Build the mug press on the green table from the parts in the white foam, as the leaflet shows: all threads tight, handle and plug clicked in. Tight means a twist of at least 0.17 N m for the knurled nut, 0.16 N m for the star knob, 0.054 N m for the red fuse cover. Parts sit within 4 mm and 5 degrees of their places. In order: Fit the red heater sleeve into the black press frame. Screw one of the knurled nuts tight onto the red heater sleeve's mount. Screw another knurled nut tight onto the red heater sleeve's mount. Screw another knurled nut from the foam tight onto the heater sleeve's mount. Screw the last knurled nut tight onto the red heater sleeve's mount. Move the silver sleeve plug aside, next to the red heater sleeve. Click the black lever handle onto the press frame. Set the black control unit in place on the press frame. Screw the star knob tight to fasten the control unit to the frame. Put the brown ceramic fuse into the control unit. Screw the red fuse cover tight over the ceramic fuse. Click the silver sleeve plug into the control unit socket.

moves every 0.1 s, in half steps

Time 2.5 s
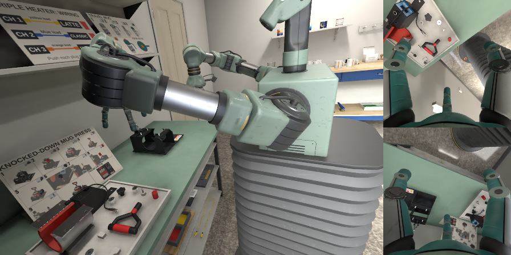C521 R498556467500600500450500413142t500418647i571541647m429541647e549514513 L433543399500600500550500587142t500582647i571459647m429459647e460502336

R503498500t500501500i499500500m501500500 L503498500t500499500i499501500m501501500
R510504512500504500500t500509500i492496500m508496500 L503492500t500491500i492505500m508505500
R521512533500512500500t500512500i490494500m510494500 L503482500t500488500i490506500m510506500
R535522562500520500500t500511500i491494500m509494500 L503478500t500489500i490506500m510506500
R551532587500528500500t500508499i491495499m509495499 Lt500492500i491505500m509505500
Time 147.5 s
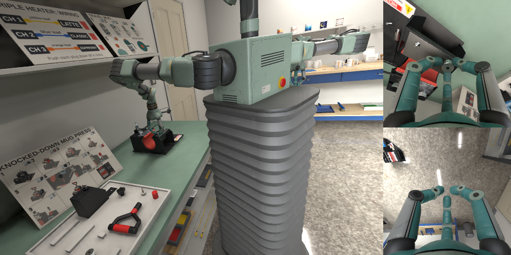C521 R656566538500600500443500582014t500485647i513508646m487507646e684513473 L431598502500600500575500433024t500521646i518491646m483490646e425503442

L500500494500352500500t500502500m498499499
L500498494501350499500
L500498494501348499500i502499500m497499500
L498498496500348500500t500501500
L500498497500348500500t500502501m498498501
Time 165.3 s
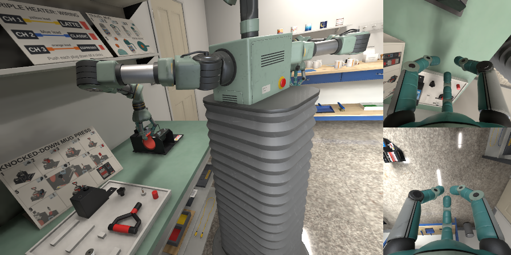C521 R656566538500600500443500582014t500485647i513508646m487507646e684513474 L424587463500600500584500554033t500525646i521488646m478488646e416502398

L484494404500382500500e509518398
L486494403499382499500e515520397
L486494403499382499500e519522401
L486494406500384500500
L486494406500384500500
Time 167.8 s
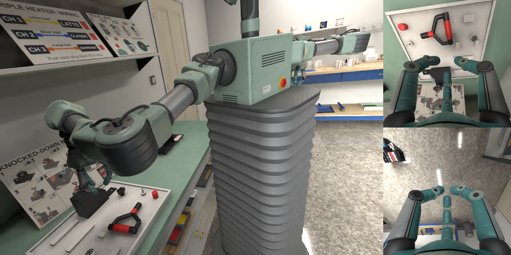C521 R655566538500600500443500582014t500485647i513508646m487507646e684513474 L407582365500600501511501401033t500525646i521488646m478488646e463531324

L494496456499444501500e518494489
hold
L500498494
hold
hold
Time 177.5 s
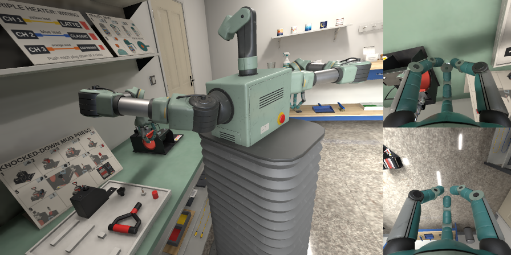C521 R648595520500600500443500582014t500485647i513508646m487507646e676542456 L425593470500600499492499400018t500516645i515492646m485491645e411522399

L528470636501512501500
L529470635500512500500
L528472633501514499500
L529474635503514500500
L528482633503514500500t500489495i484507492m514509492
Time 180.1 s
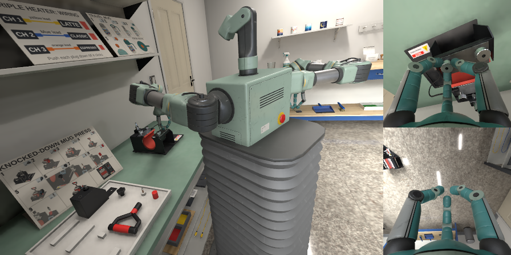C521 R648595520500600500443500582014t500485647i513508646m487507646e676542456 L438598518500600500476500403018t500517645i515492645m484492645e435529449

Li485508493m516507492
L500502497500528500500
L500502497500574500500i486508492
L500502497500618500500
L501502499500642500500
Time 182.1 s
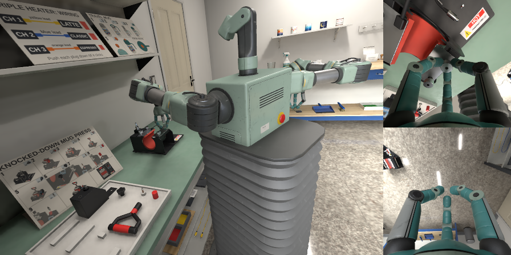C521 R648595520500600500443500582014t500485647i513508646m487507646e676542456 L438598519500600500575500566018t500517646i515492645m485492645e437525449

L500500494499654499500
L500500494500652500500
L500502494500652500500
L500502494500654500500
L500500494500654500500
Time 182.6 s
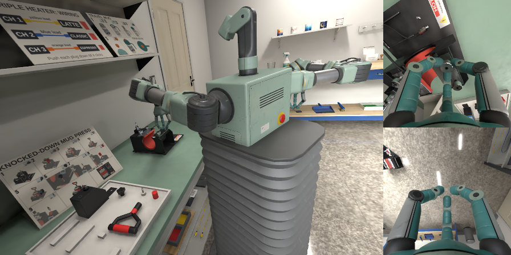C521 R648595520500600500443500582014t500485647i513508646m487507646e676542456 L438598519500600500593500463018t500517646i515492645m485492645e437525449

L500500497500628500500
L500500497500580500500
hold
hold
hold
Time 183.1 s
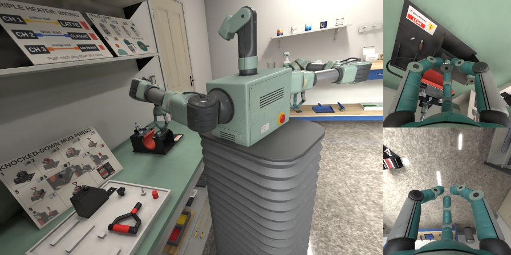C521 R648595520500600500443500582014t500485647i513508646m487507646e676542456 L438598519500600500567500426018t500517646i515492645m485492645e437525449

hold
L500500497500498500500t500491496i488506495m511506495
L500500497500490500500t500497499i496502499m504502499
L500502497500450500500t500501500i501500500m499500500
L500502497500404500500t500502500i502499500m498499500
L500502497500370500500t500503500i502498500m497499500
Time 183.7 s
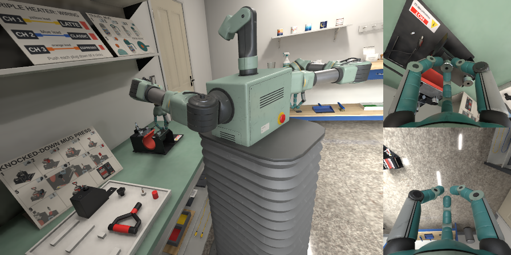C521 R648595520500600500443500582014t500485647i513508646m487507646e676542456 L438599519500600500582500443021t500518646i517492646m483490646e437525449

L500498497500356500500t500504500i503497500m497499500
L500496494500352500500
L500496494500352500500t500503500
L500496494500352500500t500502500i502499500m498499500
L500498497500352500500t500502501i501499501m498498501
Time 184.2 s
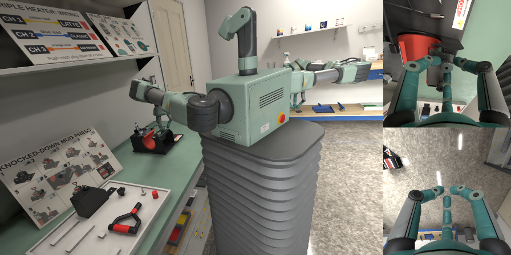C521 R648595520500600500443500582014t500485647i513508646m487507646e676542456 L438599518500600500590500544029t500523646i520489646m480489646e437526449

L500498497500350500500t500502501i501498501
L500498497500350500500
L501498496500352500500t500501500
L501498496500352500500
L500498497500352500500
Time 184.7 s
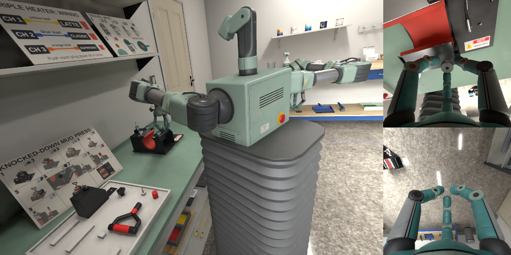C521 R648595520500600500443500582014t500485647i513508646m487507646e676542456 L438599519500600500503500600033t500525647i521487647m479488647e437526449

L500496497500350500500
L500496497500350500500
L500498497500352500500
L500498497500352500500
L500498497500352500500
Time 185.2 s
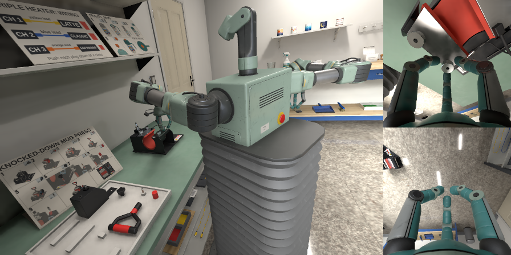C521 R648595520500600500443500582014t500485647i513508646m487507646e676542456 L438599519500600500413500549033t500525647i521487647m479488647e436527449

L500496497500352500500
L501498496500352500500
L501498496500350500500
L500498494500350500500
L500496497500350500500
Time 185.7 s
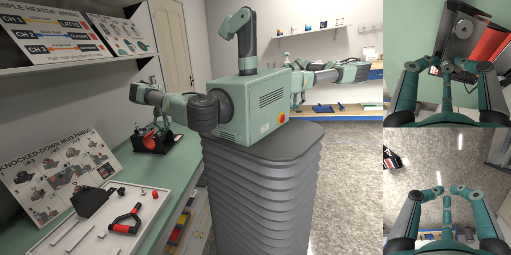C521 R648595520500600500443500582014t500485647i513508646m487507646e676542456 L438599519500600500416500446033t500525647i521487647m479488647e436528449

L500498497500352500500
L500498497500352500500
L500498497500360500500
L500496497500400500500
L500496497500446500500
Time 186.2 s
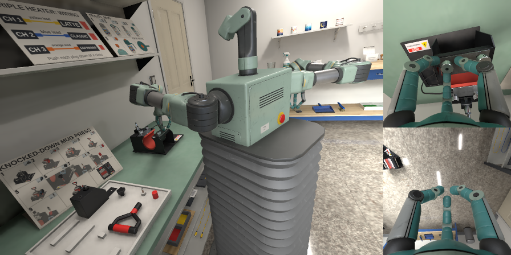C521 R648595520500600500443500582014t500485647i513508646m487507646e676542456 L438599519500600500501500400033t500525647i521487647m479488647e436530449

hold
hold
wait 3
L500498494
L498498493
hold
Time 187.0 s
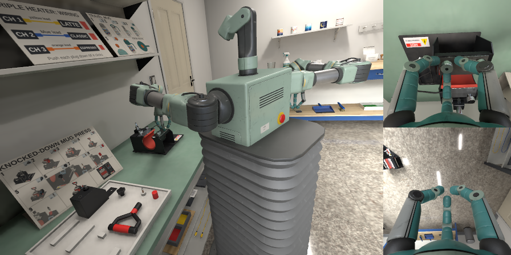C521 R648595520500600500443500582014t500485647i513508646m487507646e676542456 L438599518500600499509499400033t500525647i521487647m479488647e435530449

L500496494
hold
hold
hold
Lt500491500i492505500m507504500
L498498496500510500500t500488500i490506500m510506500
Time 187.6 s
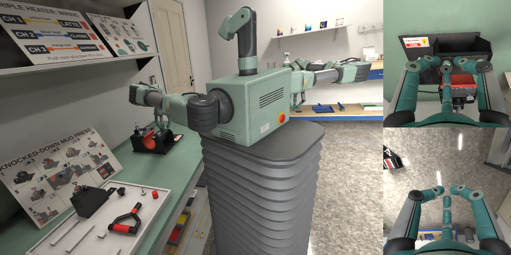C521 R648595520500600500443500582014t500485647i513507646m487507646e676542456 L438599518500600500509500400031t500524647i520488647m480488647e435530448

L498498496500552500500t500493500i495504500m506503500
L500498497500596500500t500497498i494503497m506503497
L500498497500630500500t500494495i488507492m512506492
L501498496501644499500t500491494i485510490m516508490
L501496496501648499500t500490494i485510490m517508490
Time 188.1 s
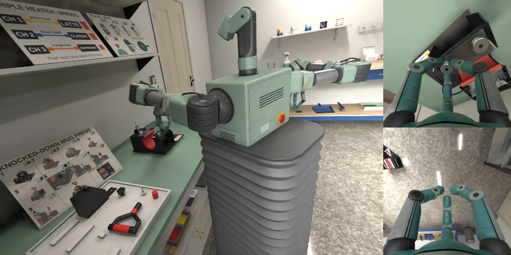C521 R648595521500600500443500582014t500485647i513508646m487507646e676542456 L438599518500600500438500422018t500516645i514491646m483492646e435529448

L501496496500648500500t500489495m518507491
L501494496501648501500
L501494496500648500500i486509492
L503494494500650500500
L503494494500650500500
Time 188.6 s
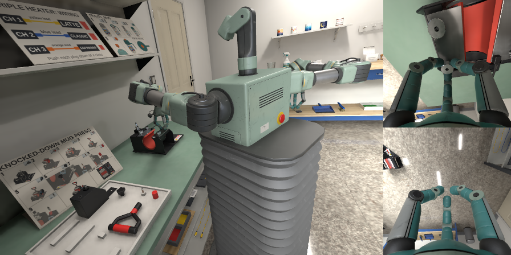C521 R648595521500600500443500582014t500485647i513508646m487507646e676542456 L438599518500600500402500518018t500517645i514492646m483492646e436527448

L503494494500650500500
L503494494500648500500
L503494494500648500500
L504494493500648500500
L504494493500650500500
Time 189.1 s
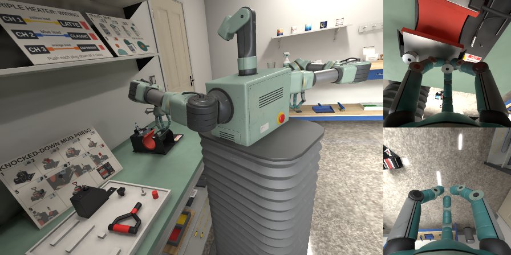C521 R648595521500600500443500582014t500485647i513508646m487507646e676542456 L438599519500600500470500595018t500517646i515494646m484493646e436526448

L502494491500650500500
L501494493500650500500
L501494493500648500500i484505492m517505491
L501494493500648500500
L501494493500648500500
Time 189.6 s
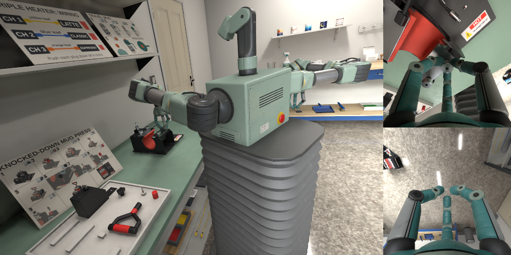C521 R648595521500600500443500582014t500485647i513508646m487507646e676542456 L438599519500600500562500578018t500517646i516494646m485492646e436526449

L501494493500650500500t500487494m515507492
L500494492500650500500
L500494492500648500500
L498494493499648501500t500489494i482506491
L498494493499648501500
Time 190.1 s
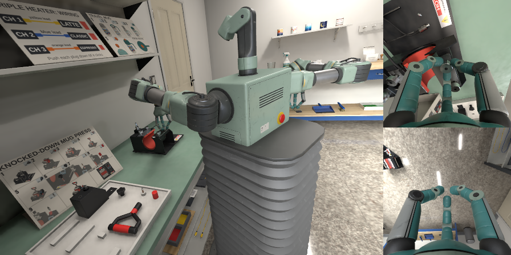C521 R648595521500600500443500582014t500485647i513508646m487507646e676542456 L438599518500600500596500471018t500516645i516492646m485491646e437525449

L498494493500640500500
L498494493500600500500m515509491
L497494494500554500500
L497494494500520500500
hold
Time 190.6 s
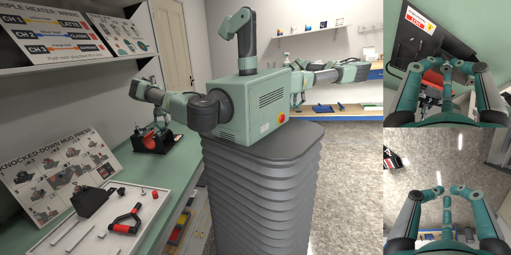C521 R648595521500600500443500582014t500485647i513508646m487507646e676542456 L438599518500600500566500425018t500516645i516491646m485491646e437525449

hold
hold
L500494494500496500500t500495498i491504496m508504496
L500494494500486500500t500499500i499500500m501500500
L498494496500448500500t500502500i501499500m499499500
L497494494500402500500t500503500i502499500m498499500
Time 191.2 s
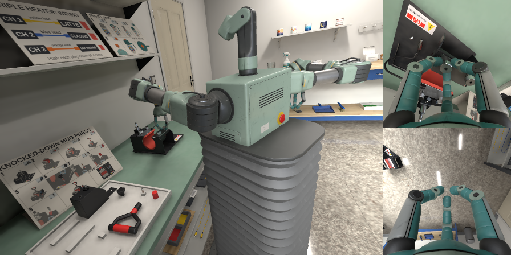C521 R648595520500600500443500582014t500485647i513508646m487507646e676542456 L438599518500600500572500431021t500517646i517491647m484490647e437525449

L498496496500370500500t500504499i502498499m497499499
L498498496500356500500t500505500i503497499m495498499
L500498497500352500500t500505501i503497499m496498500
L500498497500352500500i502498500
L500498497500352500500t500503501
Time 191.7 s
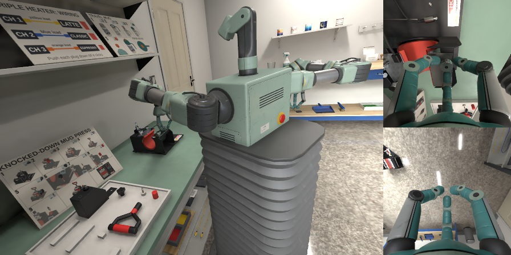C521 R648595520500600500443500582014t500485647i513508646m487507646e676542456 L438599518500600500597500524032t500523646i522488646m479488646e437525449

L501498496500352500500
L501498496500352500500
L501498496500352500500
L500498497500350500500
L500498497500350500500
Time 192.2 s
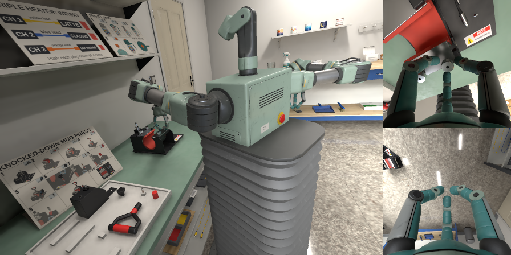C521 R648595520500600500443500582014t500485647i513508646m487507646e676542456 L438599518500600500525500597033t500525646i522487646m479488646e436526449

L500496497500352500500
L498496496500352500500
L498498496500352500500
L501498496500352500500
L501498496500352500500
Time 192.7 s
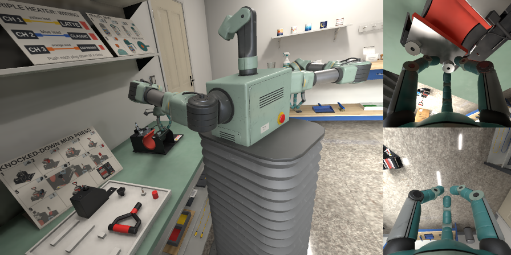C521 R648595520500600500443500582014t500485647i513508646m487507646e676542456 L438599518500600500426500567033t500525646i522487646m479488646e436527448

L500496497500352500500
L500496497500350500500
L500498497500350500500
L500498497500350500500
L500498497500352500500
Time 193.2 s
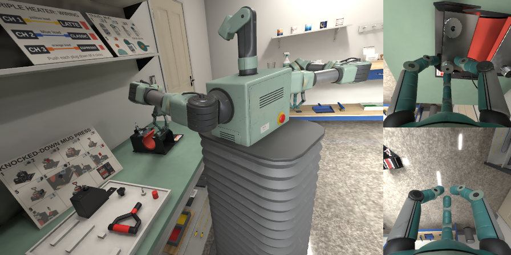C521 R648595520500600500443500582014t500485647i513508646m487507646e676542456 L438599518500600500406500466033t500525646i522487646m479488646e435528448

L500496497500352500500
L501498496500352500500
L500498497500352500500
L501498496501360499500
L500496497501398499500
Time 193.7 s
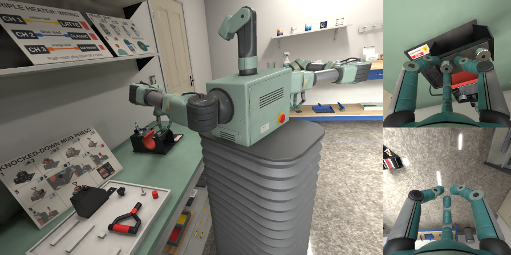C521 R648595520500600500443500582014t500485647i513508646m487507646e676542456 L438599518500600500484500401033t500525646i522487646m479488646e435529448

hold
L500498497500480500500
hold
hold
hold
L498496496500502500500t500492500i493504500m506504500
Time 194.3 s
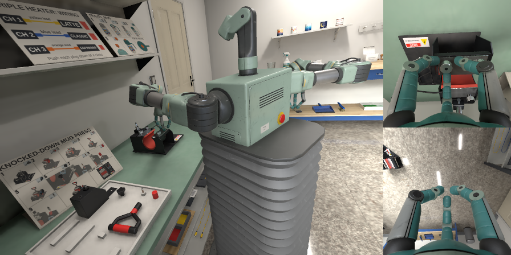C521 R648595520500600500443500582014t500485647i513508646m487507646e676542456 L438599518500600500509500400033t500525646i522487646m479488646e435530448

L498496496500512500500t500489500i490506500m510506500
L500496497500552500500t500489500i490506500
L500498497500596500500t500498499i496502498m504502498
L501498496500630500500t500496496i491506494m509504494
L501500496500644500500t500490493i486509489m517507489
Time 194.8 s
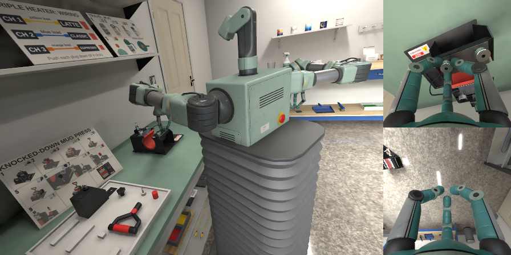C521 R648595520500600500443500582014t500485647i513508646m487507646e676542456 L438599518500600500465500406020t500517646i516490647m483492647e435529448

L501498496500648500500i485510490m518508490
L501496496501648499500i487509492m518507491
L501494496501648499500
L503494494500648500500
L503494494500650500500m518506491
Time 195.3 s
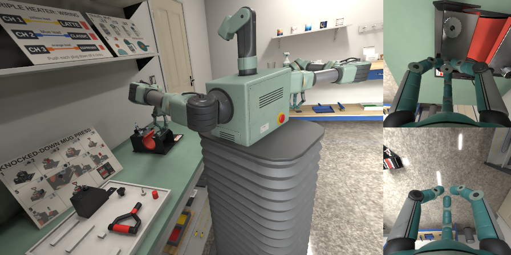C521 R647595521500600500443500582014t500485647i513508646m487507646e676542456 L438599518500600500401500486018t500516645i514491645m483493646e436528448

L503494494500650500500
L503494494500650500500
L503494494500648500500
L504494493500648500500
L504494493500648500500
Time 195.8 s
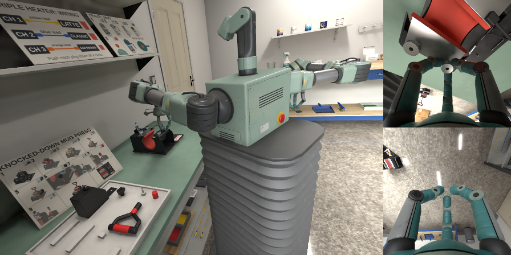C521 R648595521500600500443500582014t500485647i513508646m487507646e676542456 L438599519500600500442500581018t500517645i515493645m484493646e436527449

L502494491500650500500
L501494493500650500500
L501494493500650500500t500488494i487505493m516504492
L501494493500648500500
L501494493500648500500
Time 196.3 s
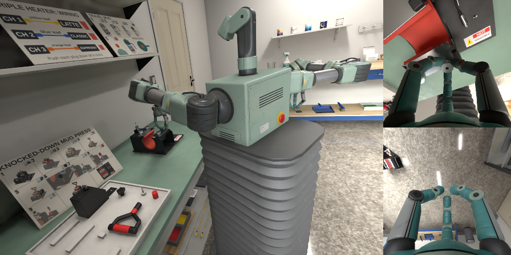C521 R648595521500600500443500582014t500485647i513508646m487507646e676542456 L438599519500600500545500589018t500517645i516493645m485493645e436526449

L500494492500648500500
L500494492500648500500i484505492m514506492
L498494493500648500500
L498494493500648500500
L498494493500650500500
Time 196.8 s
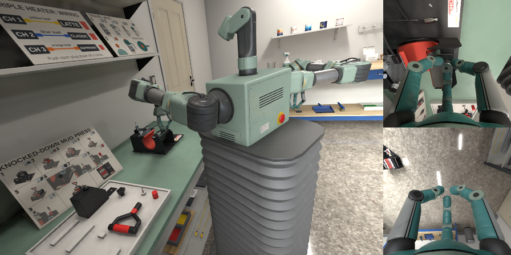C521 R648595521500600500443500582014t500485647i513508646m487507646e676542456 L438599519500600500600500502018t500516645i517492646m485492645e437525449

L498494493500650500500
L498494493500640500500t500490495m514508492
L498494493500600500500
L500494494500554500500
hold
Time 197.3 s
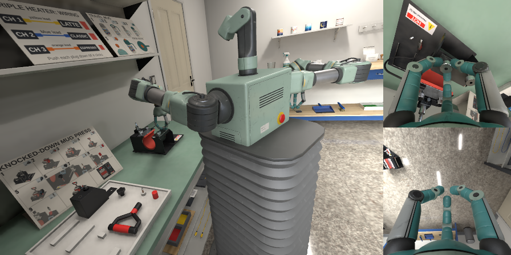C521 R648595521500600500443500582014t500485647i513508646m487507646e676542456 L438599518500600500567500426018t500516645i516491646m485491646e437525449

hold
hold
hold
L498494496500496500500t500495498i492504496m508504496
L498494496500488500500t500501500i499500500m501500500
L498494496500448500500t500502500i501499500m499499500
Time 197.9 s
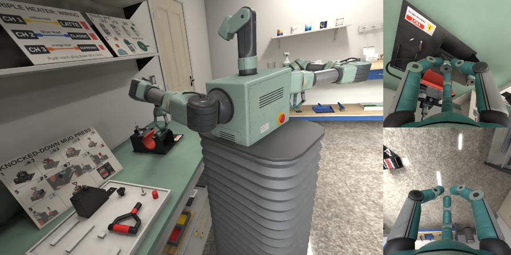C521 R648595521500600500443500582014t500485647i513508646m487507646e676542456 L438599518500600500566500424019t500516645i516491646m484491646e437525449

L498494496500404500500t500503500i502499500m498499500
L498496496500370500500t500503500i502498500m497499500
L498498496500356500500
L500498494500352500500m498499500
L501498496500352500500t500502501i501499500m498499500
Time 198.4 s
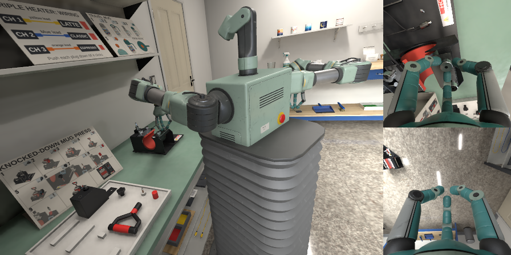C521 R648595520500600500443500582014t500485647i513508646m487507646e676542456 L438599518500600500600500501027t500520645i520489646m481489646e437525449

L501496496500352500500t500502501
L500498497500352500500t500503501i501499500
L500498497500352500500t500503500i501499500m499499500
L500498497500352500500t500503500i501499500
L500496497500352500500
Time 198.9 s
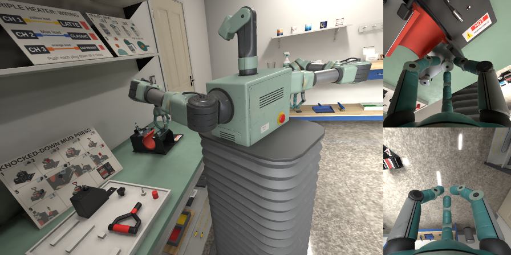C521 R648595520500600500443500582014t500485647i513508646m487507646e676542456 L438599518500600500546500589032t500524646i521488646m479488646e436526449

L500496497500352500500t500501501
L500498497500352500500
L500498494500350500500
L500498494500350500500
L501498496500352500500
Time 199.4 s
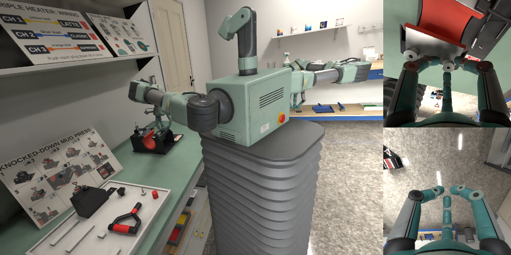C521 R648595520500600500443500582014t500485647i513508646m487507646e676542456 L438599518500600500443500582033t500525647i521488646m479488646e436526448

L500498497500352500500
L500498497500352500500
L500496497500352500500
L500496497500352500500
L500496497500352500500
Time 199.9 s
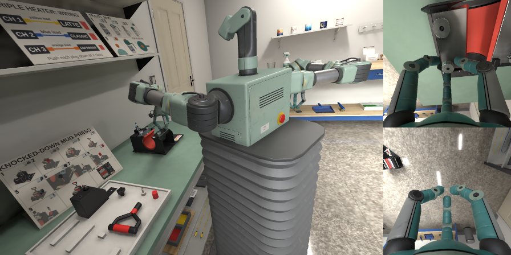C521 R648595520500600500443500582014t500485647i513508646m487507646e676542456 L438599518500600500400500500033t500525647i521488646m479488646e435527448

L500498497500352500500
L500498497500352500500
L500498497500352500500
L500498497500350500500
L501498496500358500500
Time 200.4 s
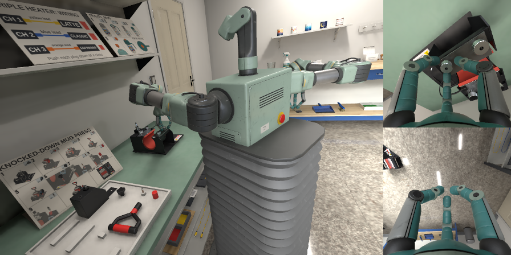C521 R648595520500600500443500582014t500485647i513508646m487507646e676542456 L438599518500600500463500407033t500525647i521488646m479488646e435529448

L501498496501400499500
L500496497500446500500
hold
L500496497
hold
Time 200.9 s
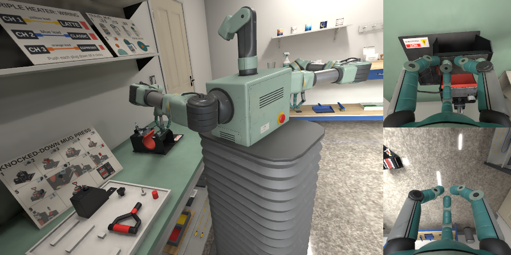C521 R648595520500600500443500582014t500485647i513508646m487507646e676542456 L438599518500600499507499400033t500525647i521488646m479488646e435530448

hold
L500498497501502499500t500491500i493504500m506504500
L500498497501512499500t500488500i490506500m509505500
L500498497500552500500m510505500
L501498496501596501500t500496497i495503497m505503497
L500498494501630501500t500491494i486508491m515508491
